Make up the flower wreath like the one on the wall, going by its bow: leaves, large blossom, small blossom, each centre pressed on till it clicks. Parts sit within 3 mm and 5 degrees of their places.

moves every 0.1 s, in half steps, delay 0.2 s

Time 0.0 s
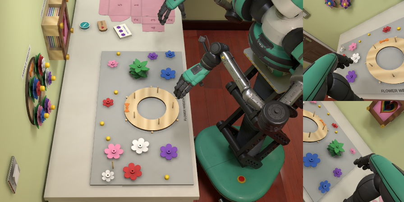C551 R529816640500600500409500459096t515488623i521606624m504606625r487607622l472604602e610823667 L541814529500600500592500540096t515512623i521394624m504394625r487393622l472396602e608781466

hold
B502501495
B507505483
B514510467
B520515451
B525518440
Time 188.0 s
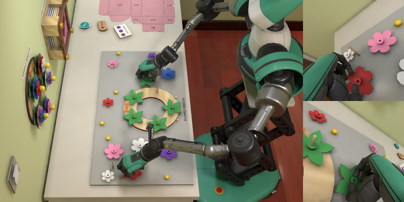C551 R498866588500600500405500531006t517530606i518560608m506543571r490540563l479539557e570804650 L483865461500600500599500516016t517474606i517431608m506456574r490460567l478461559e578780433

R535436453500474500500
R548460435500470500500
R549492433500472500500
R541512443500478500500
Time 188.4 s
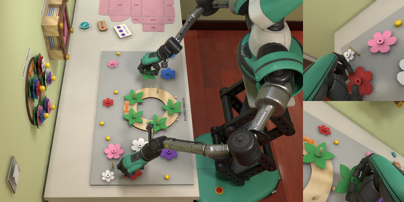C551 R503852580500600500401500517006t517530606i518560608m506543571r490540563l479539557e568800651 L483865461500600500599500516016t517474606i517431608m506456574r490460567l478461559e578780434

R529526461498484499500
R514528478498488499500
R505518491500492500500
R502506497
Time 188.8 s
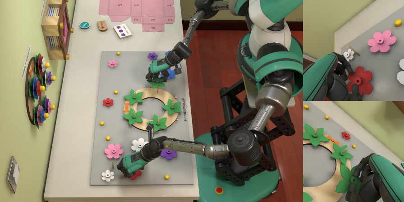C551 R511855569500600500400500501006t517530606i518560608m506543571r490540563l479539557e568803649 L483865461500600500599500516016t517474606i517431608m506456574r490460567l478461559e578780434

hold
hold
hold
hold
R502502501t500502499i500498499m500501499r500501499
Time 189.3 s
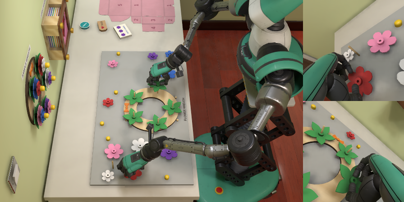C551 R511856569500600500400500499006t517530606i518559608m506543571r490540563l479539557e568803649 L483865461500600500599500516016t517474606i517431608m506456574r490460567l478461559e578780434

R501504498500498500500i500497499m500501498r500501498l500500499
R501504498l500501498
R501504498m500500498r500500498
R500508500
R500508500
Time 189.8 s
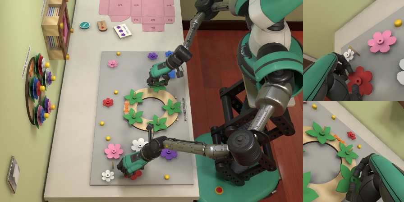C551 R511857568500600500400500498006t518531606i518560608m506544569r490541561l479540555e568803648 L483865461500600500599500516016t517474606i517431608m506456574r490460567l478461559e578780434

R502508501
R502510501
hold
hold
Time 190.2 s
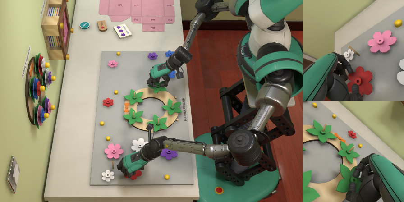C551 R512859568500600500400500498006t518531606i518559608m506544568r490541560l479540555e569804648 L483865461500600500599500516016t517474606i517431608m506456574r490460567l478461559e578780434

hold
R500508500
R500518500t499500500e498500499
R500528500i500498499m500500501r499500501
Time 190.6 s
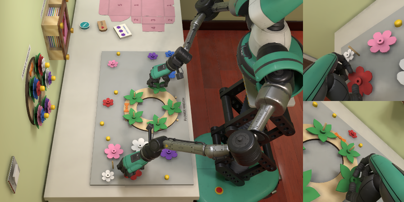C551 R512860568500600500400500498005t518532606i518559608m506544568r490541560l479540555e569804648 L483865461500600500599500516016t517474606i517431608m506456574r490460567l478461559e578780434

R498530499500498500500m500500502l500499501
R500530500i500499500r500500502
R500526500m500500502l501499502
R498518499t501500500r500500502
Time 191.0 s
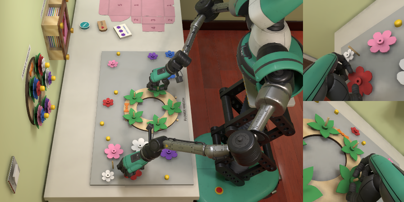C551 R511866568500600500400500497006t517531606i518559608m506544569r490541561l478540556e569806647 L483865461500600500599500516016t517474606i517431608m506456574r490460567l478461559e578780434

R497510498m500500502
Rl500500501
R498502499
hold
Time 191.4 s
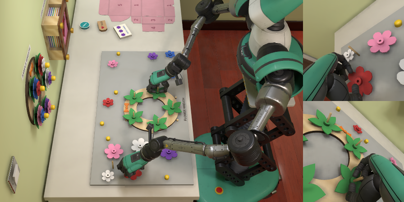C551 R511869568500600500400500497006t518530607i518560608m506543571r490541563l479539557e570807647 L483865461500600500599500516016t517474606i517431608m506456574r490460567l478461559e578780434

hold
Rr500500501 L500498500
L498480499500502500500
L494438499500506500500
L494390499500514500500
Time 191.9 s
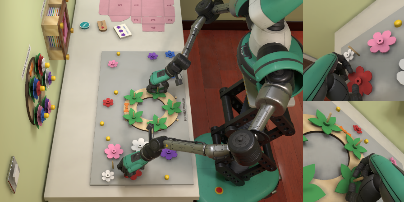C551 R511869568500600500400500497007t518530607i518559608m506544571r490541564l479539558e570807647 L483864461500600500599500516016t517474606i517431608m506456574r490460567l478461559e578779433

L500368504500520500500
L507386508501520498500
L508432507501512498500
L503474502
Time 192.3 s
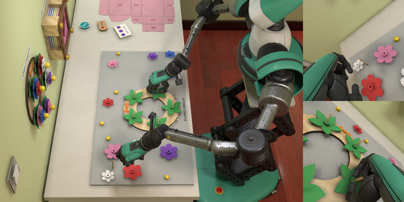C551 R511869568500600500400500497007t518530607i518559608m506544571r490541564l479539558e570807647 L483840462499600500600501504016t517475606i517431608m506456574r490460567l478461559e584772429

L500496500
hold
hold
hold
hold
